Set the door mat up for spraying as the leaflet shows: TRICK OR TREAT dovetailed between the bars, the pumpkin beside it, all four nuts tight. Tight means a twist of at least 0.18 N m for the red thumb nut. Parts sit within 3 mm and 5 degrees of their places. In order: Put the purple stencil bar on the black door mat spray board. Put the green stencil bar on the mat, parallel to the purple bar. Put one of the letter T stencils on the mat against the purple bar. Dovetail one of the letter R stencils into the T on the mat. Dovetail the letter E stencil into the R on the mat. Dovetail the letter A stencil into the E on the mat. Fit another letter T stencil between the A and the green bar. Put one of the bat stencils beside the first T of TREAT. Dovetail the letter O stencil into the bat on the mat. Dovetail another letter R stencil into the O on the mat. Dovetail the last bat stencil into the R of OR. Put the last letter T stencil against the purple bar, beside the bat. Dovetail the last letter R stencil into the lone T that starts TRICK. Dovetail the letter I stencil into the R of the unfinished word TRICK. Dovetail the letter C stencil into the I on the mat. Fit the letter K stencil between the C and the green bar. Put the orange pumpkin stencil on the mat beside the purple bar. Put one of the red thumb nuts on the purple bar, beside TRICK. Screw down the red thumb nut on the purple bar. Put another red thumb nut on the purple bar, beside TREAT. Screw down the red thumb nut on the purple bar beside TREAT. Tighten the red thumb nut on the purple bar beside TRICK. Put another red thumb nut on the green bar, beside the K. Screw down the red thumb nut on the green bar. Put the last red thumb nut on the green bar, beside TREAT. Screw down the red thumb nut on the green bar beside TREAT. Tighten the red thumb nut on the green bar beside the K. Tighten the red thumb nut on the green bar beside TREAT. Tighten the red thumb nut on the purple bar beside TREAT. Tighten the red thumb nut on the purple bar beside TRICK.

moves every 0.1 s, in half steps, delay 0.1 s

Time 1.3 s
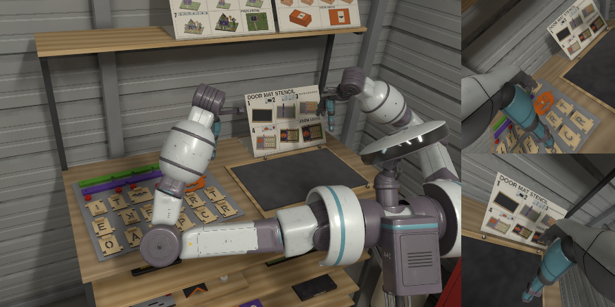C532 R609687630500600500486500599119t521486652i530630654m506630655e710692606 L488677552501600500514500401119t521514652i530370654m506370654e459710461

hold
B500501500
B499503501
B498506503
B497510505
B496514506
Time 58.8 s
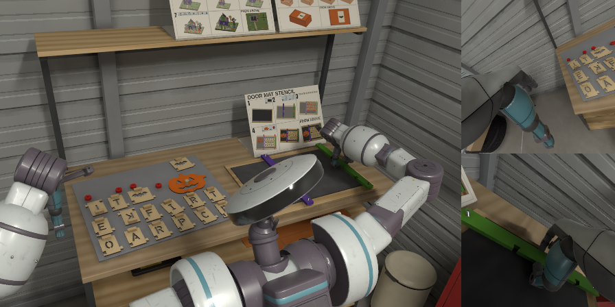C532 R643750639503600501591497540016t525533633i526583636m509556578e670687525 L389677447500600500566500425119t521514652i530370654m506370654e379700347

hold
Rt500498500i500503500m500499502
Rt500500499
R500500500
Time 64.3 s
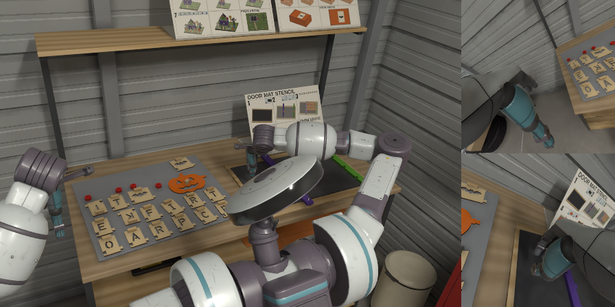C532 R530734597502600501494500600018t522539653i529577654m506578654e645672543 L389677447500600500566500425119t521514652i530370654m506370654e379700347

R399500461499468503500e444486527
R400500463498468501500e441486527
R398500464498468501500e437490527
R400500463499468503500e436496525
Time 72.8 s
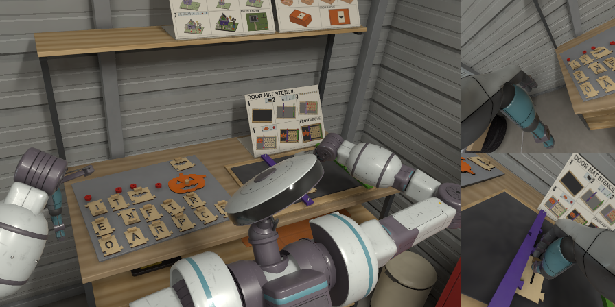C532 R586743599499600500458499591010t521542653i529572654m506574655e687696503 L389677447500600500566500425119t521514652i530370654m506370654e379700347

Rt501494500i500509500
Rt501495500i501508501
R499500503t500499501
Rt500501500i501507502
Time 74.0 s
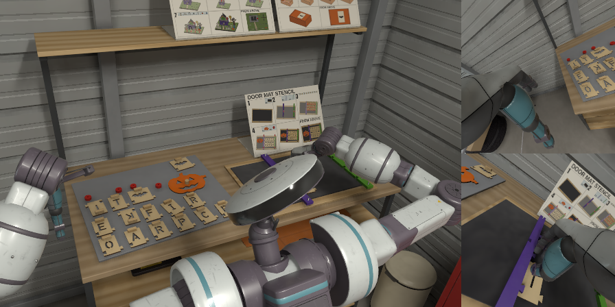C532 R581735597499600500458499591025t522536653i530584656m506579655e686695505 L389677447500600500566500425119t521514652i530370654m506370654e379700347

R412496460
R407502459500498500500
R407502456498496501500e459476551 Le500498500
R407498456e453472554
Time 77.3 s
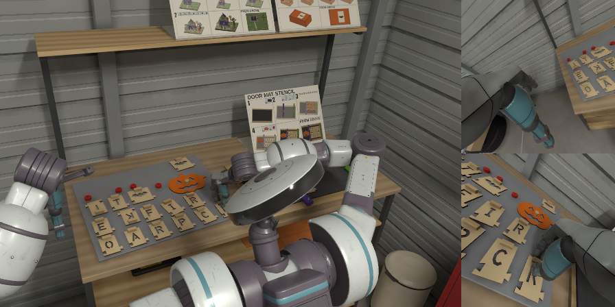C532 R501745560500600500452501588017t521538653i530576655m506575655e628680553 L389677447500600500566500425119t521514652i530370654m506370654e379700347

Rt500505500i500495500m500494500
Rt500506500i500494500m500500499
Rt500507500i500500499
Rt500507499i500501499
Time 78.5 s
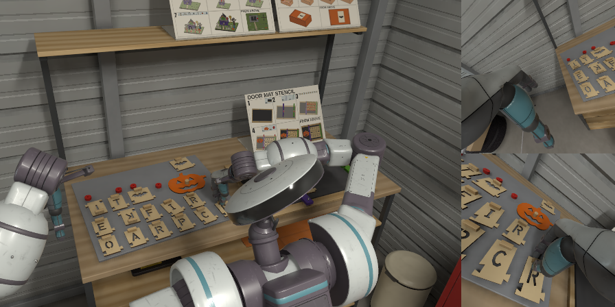C532 R501743560500600500452501588006t521544654i530569655m506571654e629679553 L389677447500600500566500425119t521514652i530370654m506370654e379700347

R542444519502502499500e546480476
R566464532e568496465
R585484539500502500500e588514456
R593494544e589524450
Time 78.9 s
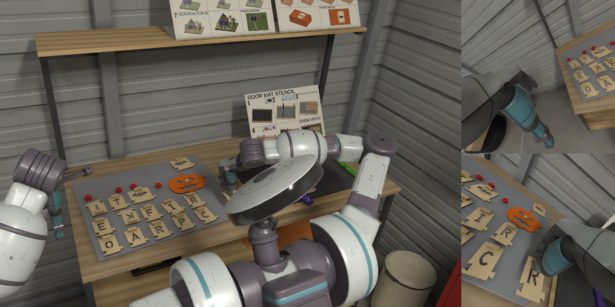C532 R510732564501600501453500588006t521544654i530569655m506571654e638676548 L389677447500600500566500425119t521514652i530370654m506370654e379700347

R595500545500502500500e590524445
R593498544500504500500
R592500542
R593500544
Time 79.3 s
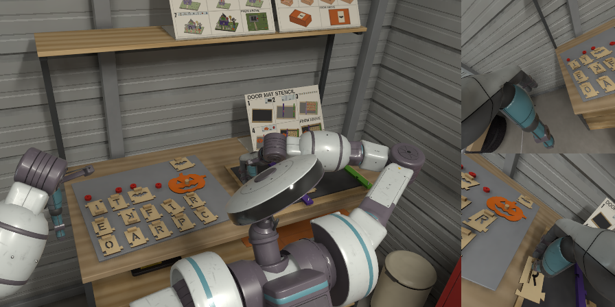C532 R533731575500600501455499589006t521544654i530569655m506571654e662683533 L389677447500600500566500425119t521514652i530370654m506370654e379700347

R595502545500502500500
R594500543
R593500544500502500500
R593500544499504498500
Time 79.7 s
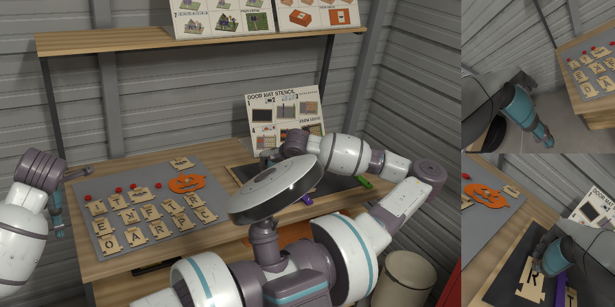C532 R551731583500600501455499589006t521544654i530569655m506571654e672688523 L389677447500600500566500425119t521514652i530370654m506370654e379700347

R593500544
R593500544
R593498544500502500500t504527490
R594498543
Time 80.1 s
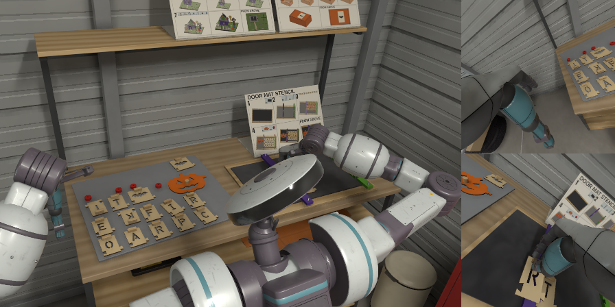C532 R571731592500600500457500590006t521544654i530569655m506571654e681692512 L389677447500600500566500425119t521514652i530370654m506370654e379700347

R592502542502502499500
R589506542502504499500
R573524535
R552542524
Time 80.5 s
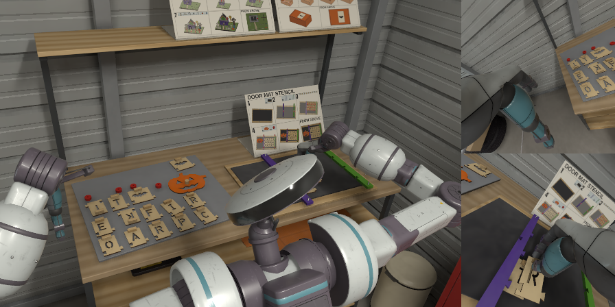C532 R591731602500600500459500591006t521544654i530569655m506571654e687695503 L389677447500600500566500425119t521514652i530370654m506370654e379700347

R529546513500500500500
R509538504
R500520500
hold
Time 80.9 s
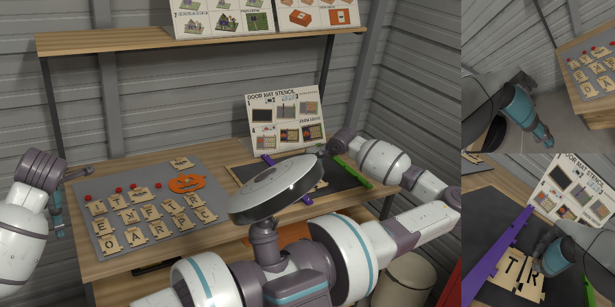C532 R599740605500600500459500591006t521544654i530569655m506571654e689696499 L389677447500600500566500425119t521514652i530370654m506370654e379700347

hold
hold
R499500503499504503500
R499502505499508503500
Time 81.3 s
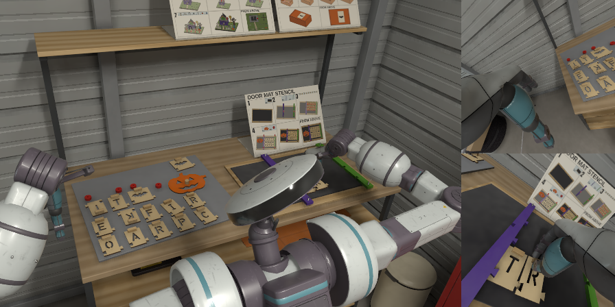C532 R599741605500600500459500591006t521544654i530569655m506571654e689696499 L389677447500600500566500425119t521514652i530370654m506370654e379700347

R498506504
R498508501t505527490m500492497
R500508500
R500506500
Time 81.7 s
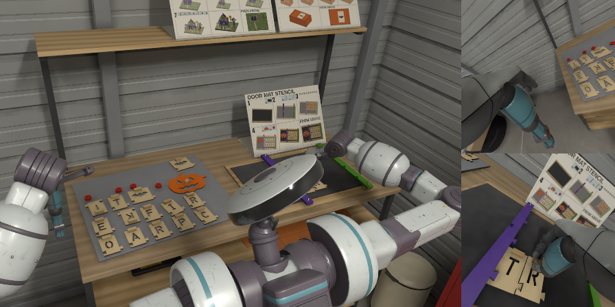C532 R598742606499600500462500593006t521544654i530569655m506571654e689696500 L389677447500600500566500425119t521514652i530370654m506370654e379700347

R498506501
R498506501
R500504500
R500500500
R500500500
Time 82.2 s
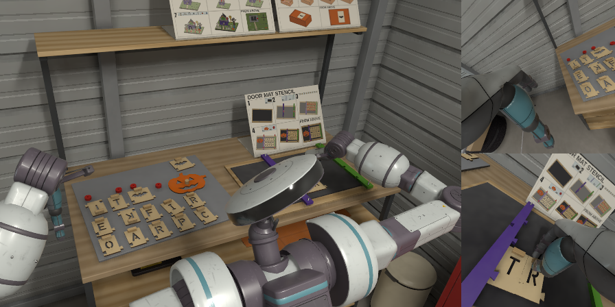C532 R598743606499600500462500593006t521544654i530569655m506571655e689696500 L389677447500600500566500425119t521514652i530370654m506370654e379700347

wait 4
Rt503520493i500488495m500495497
Rt501506499i500496499m500498500
Rt500499500i500501500m500501500
hold
Rt500499500i500501500m500501500
Rm500501500
Rt500497500i500503500m500504500
Rt500494499i499508499m500507499
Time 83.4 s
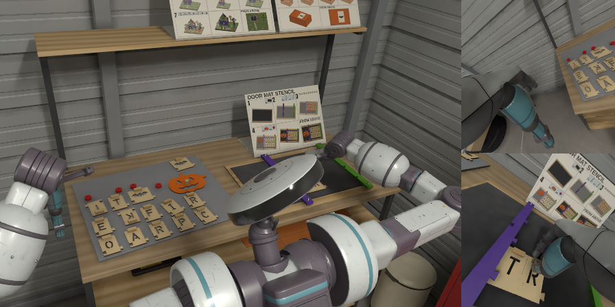C532 R598743606499600500462500593011t521541654i530572655m506573655e689696500 L389677447500600500566500425119t521514652i530370654m506370654e379700347

R500500500t501494499m500505500
Rt501496499i500504500
Rt501500500
R500498500t500502500
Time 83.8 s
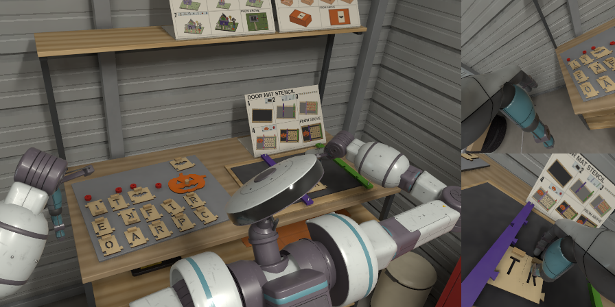C532 R598743606499600500462500593023t522535653i530579655m506579655e689696500 L389677447500600500566500425119t521514652i530370654m506370654e379700347

hold
R500496500
R500492500t500499500i500501500m500501500
R499478498
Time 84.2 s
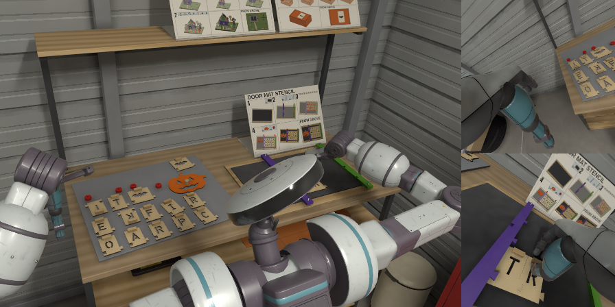C532 R598742606499600500462500593021t522537653i530578655m506579655e689696500 L389677447500600500566500425119t521514652i530370654m506370654e379700347

R491466496
R467460488
R443462479
R418476470499498498500
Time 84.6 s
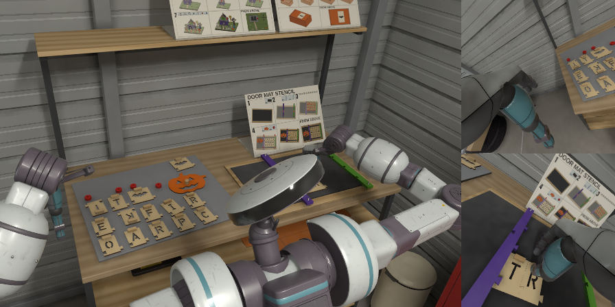C532 R594735604499600500462499593023t521536653i530579655m506580655e688696501 L389677447500600500566500425119t521514652i530370654m506370654e379700347

R403492463
R397500462500498500500
R399502461
R399502461500498500500e459486556 Le500498500
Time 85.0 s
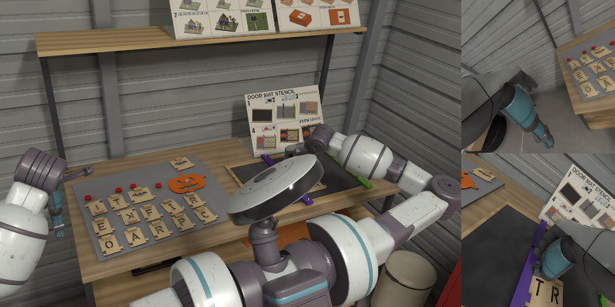C532 R573733596499600500461500592023t521536653i530579655m506580655e682694511 L389677447500600500566500425119t521514652i530370654m506370654e379700347

R399500461e452482560
R397498462500498500500e447480563
R396502460
R396500460500498500500
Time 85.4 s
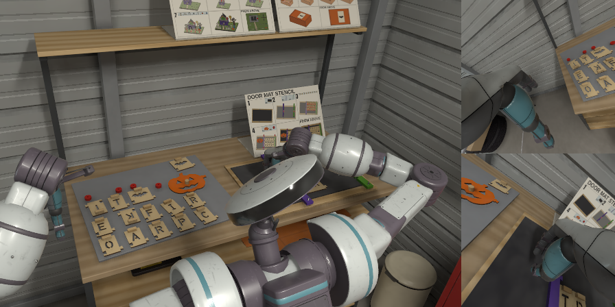C532 R551733588500600500460500592023t521536653i530579655m506580655e672691524 L389677447500600500566500425119t521514652i530370654m506370654e379700347

R399500461500498500500
R399500461e425484562
R399502461500498500500e415482561
R399500461500496500500e413484558
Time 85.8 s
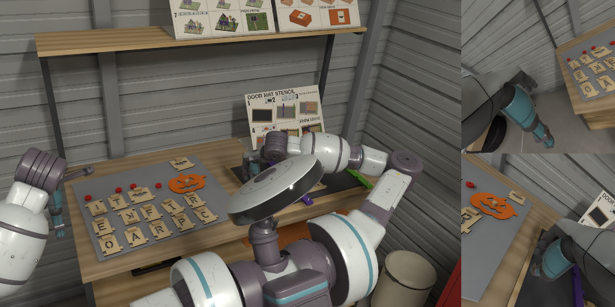C532 R528733579500600500459500591023t521536653i530579655m506580655e656688538 L389677447500600500566500425119t521514652i530370654m506370654e379700347

R397500462e405488556
R397500462e403484552
R396500460e398486548
R398500459500498500500e395490543
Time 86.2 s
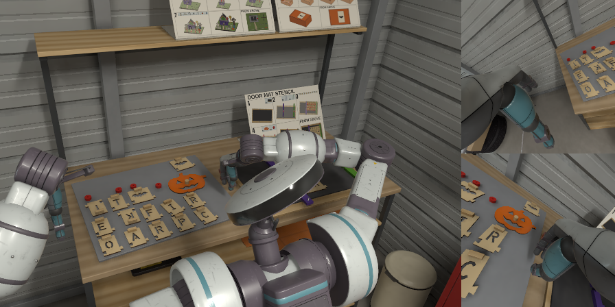C532 R506733571500600500458500591023t521536653i530579655m506580655e636684550 L389677447500600500566500425119t521514652i530370654m506370654e379700347

R399500461e394488537
R399502461500498500500e390490532
R397500462e389488526
R399500461500498500500e390492520
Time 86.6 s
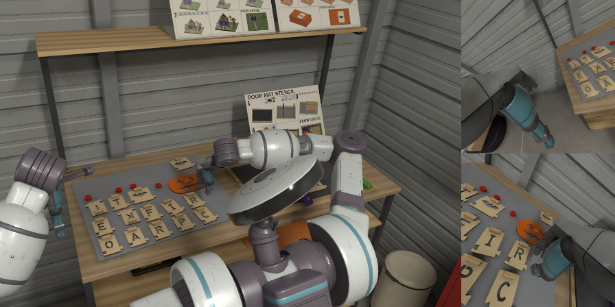C532 R484734563500600500457500590023t521536653i530579655m506580655e612682558 L389677447500600500566500425119t521514652i530370654m506370654e379700347

R399498461e389492514
R398502459501498502500e385492507
R396500460e389492502
R399500461501498502500e390496497
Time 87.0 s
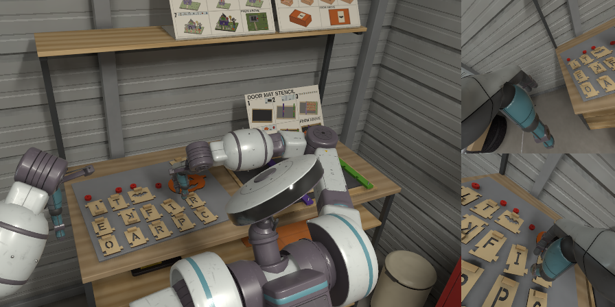C532 R461734554500600500456500590023t521536653i530579655m506580655e587679562 L389677447500600500566500425119t521514652i530370654m506370654e379700347

R399500461500498500500e392496491
R399500461e393494486
R399498461501498502500e394496480
R399502461e397502476
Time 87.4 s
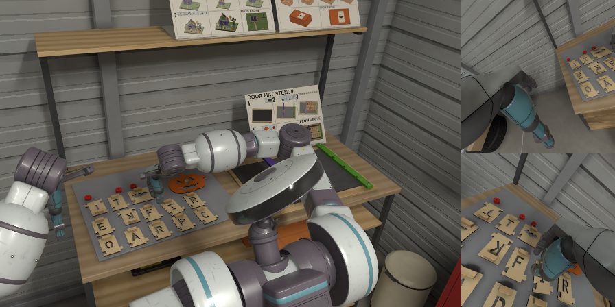C532 R439733546501600499455501589023t521536653i530579655m506580655e563678560 L389677447500600500566500425119t521514652i530370654m506370654e379700347

R397500462501498502500e398500471
R398502459e396500465
R398502459501498502500e404500462
R399500461501496502500e407504459
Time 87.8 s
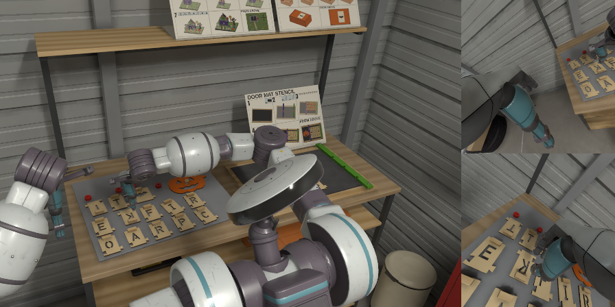C532 R417734537501600499454501589023t521536653i530579655m506580655e540678553 L389677447500600500566500425119t521514652i530370654m506370654e379700347

R400500463e408502453
R405506464e414508452
R418514470e425508454
R450526484e456516473
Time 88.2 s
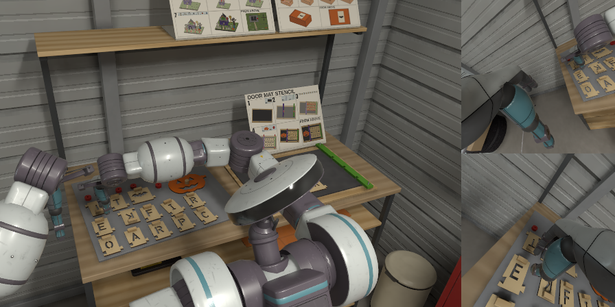C532 R395734529502600499452501588023t521536653i530579655m506580655e520679543 L389677447500600500566500425119t521514652i530370654m506370654e379700347

R480528494
R498518501
R501506502501498502500
hold
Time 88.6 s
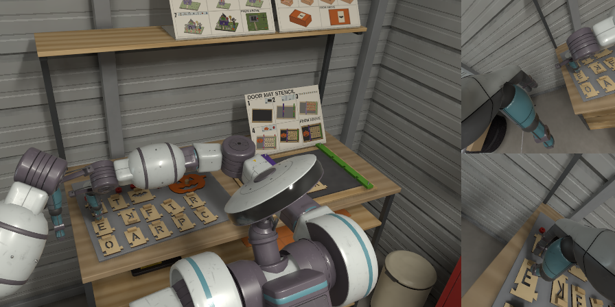C532 R391739528501600500452500588023t522536653i530579655m506580655e513682539 L389677447500600500566500425119t521514652i530370654m506370654e379700347

hold
R500514500500502500500
R502528499501502502500
R502534499
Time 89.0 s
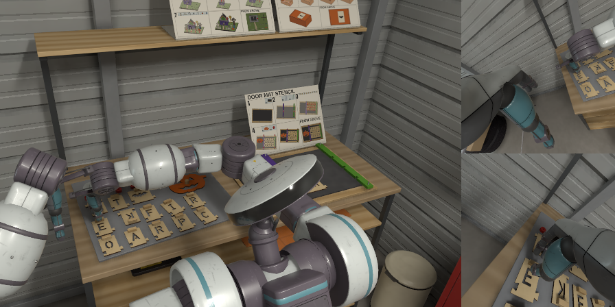C532 R391742528500600501452500588023t522536653i530579655m506580655e513684540 L389677447500600500566500425119t521514652i530370654m506370654e379700347

R500530500
R500518500
hold
Rt500503501i500495500m500496500
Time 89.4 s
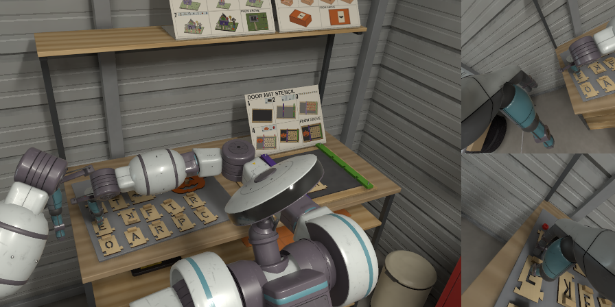C532 R391745528500600501452499588023t522536653i530579655m506580655e514686540 L389677447500600500566500425119t521514652i530370654m506370654e379700347

Rt500504501i500494500m500494500
Rt500504500i500494499
Rt500507500i500493500m500494500
Rt500507499i500499499m500494499
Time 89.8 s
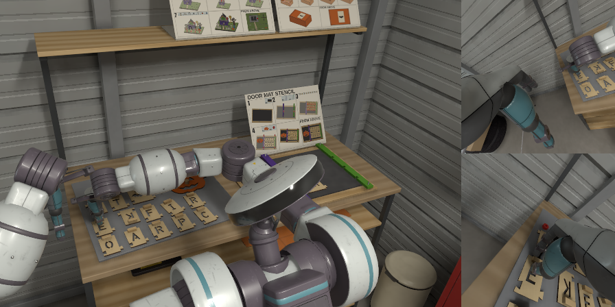C532 R391745528500600500452500588016t521538654i530574655m506575655e514686540 L389677447500600500566500425119t521514652i530370654m506370654e379700347

Rt500507499m500499499
R500506500500500500500t500508499i500501499
hold
Rt500504499i500498500m500497499
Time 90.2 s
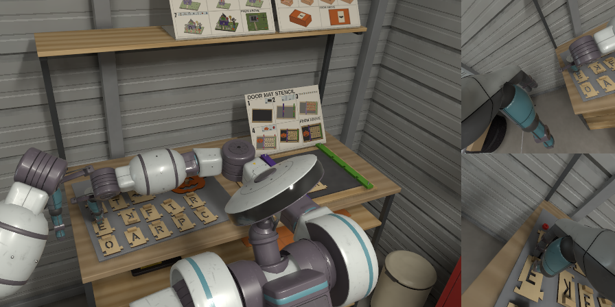C532 R391745528500600500452500588010t521544654i530574654m506574655e514686540 L389677447500600500566500425119t521514652i530370654m506370654e379700347

R498506501t501512495i500492497m500493497
Rt503521491i499485494m501490496
Rt503525490i499485494m501490496
R500496500e499490498
R500480500e502484499
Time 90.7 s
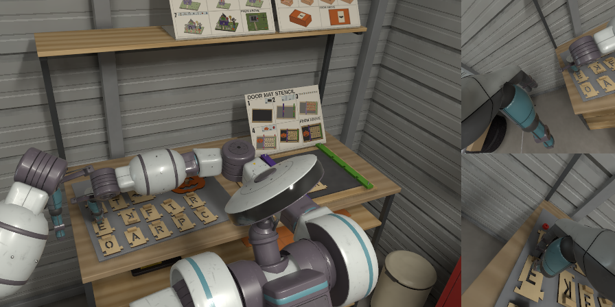C532 R391745528500600500452500588006t521545653i529572654m506572654e514685540 L389677447500600500566500425119t521514652i530370654m506370654e379700347

R504456502e504470500
R515434505
R537432515
R567456525
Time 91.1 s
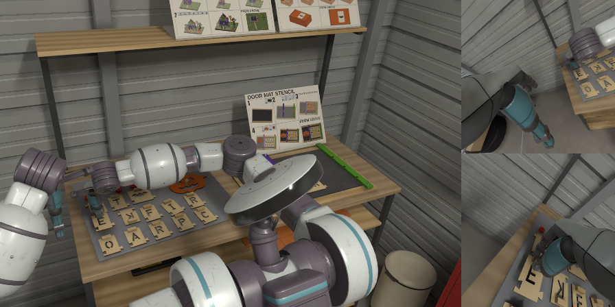C532 R392737528500600500452499588006t521545653i529572654m506572654e515680540 L389677447500600500566500425119t521514652i530370654m506370654e379700347

R587478536e582484546
R599494540499502498500e589488546
R602500541e595496545
R604502540e601498542
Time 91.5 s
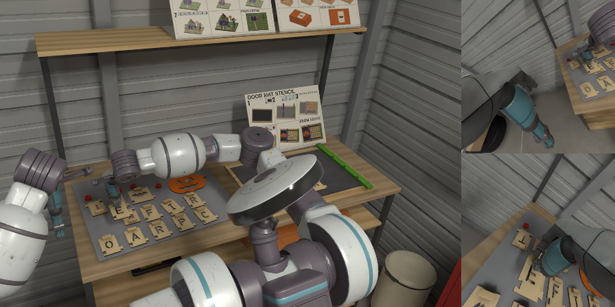C532 R409731535499600501453499588006t521545653i529572654m506572654e531676549 L389677447500600500566500425119t521514652i530370654m506370654e379700347

R605500541e603502538
R605502541499502498500e604502532
R603502542e606502527
R602498541e607502521
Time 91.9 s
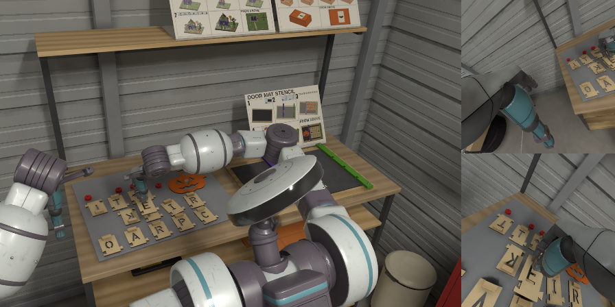C532 R432731543499600501454499589006t521545653i529572654m506572654e554677558 L389677447500600500566500425119t521514652i530370654m506370654e379701347

R604502540e609508518
R604500540499502498500e610502510
R605502541e611504505
R602498541e612504499
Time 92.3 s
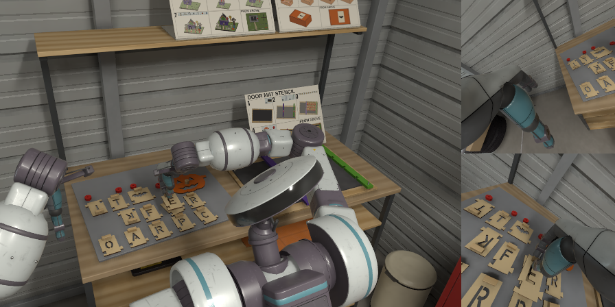C532 R454731551499600501454499589006t521545653i529572654m506572654e578678561 L389677447500600500566500425119t521514652i530370654m506370654e379701347

R604502540e613508494
R604500540499502498500
R602500541
R602502541e608510476
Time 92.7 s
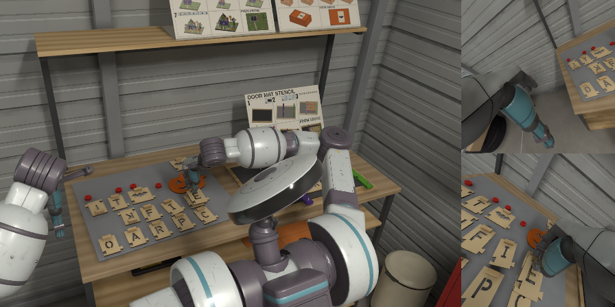C532 R477730560499600501455499589006t521545653i529572654m506572654e603679560 L389677447500600500566500425119t521514652i530370654m506370654e379700347

R601500539e611506470
R603498538e607512465
R604498540500502500500e606514459
R604500540e603512454
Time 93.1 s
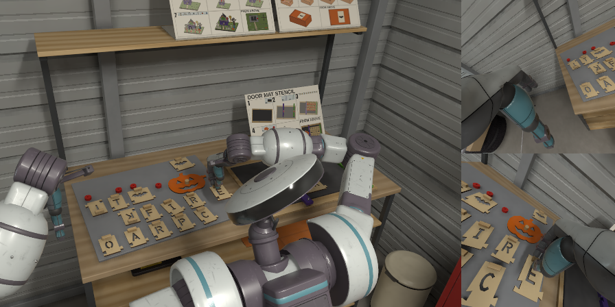C532 R499731569499600501455499589006t521545653i529572654m506572654e627682554 L389677447500600500566500425119t521514652i530370654m506370654e379700347

R602498541
R601502539499502498500
R601500539
R602500541e587512440
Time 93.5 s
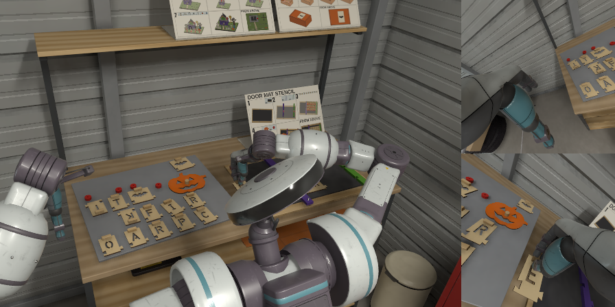C532 R522731577500600501456499590006t521545653i529572654m506572654e649686543 L389677447500600500566500425119t521514652i530370654m506370654e379700347

R604500540e578510436
R603498538e574514436
R601498539500502500500e567512438
R602500541
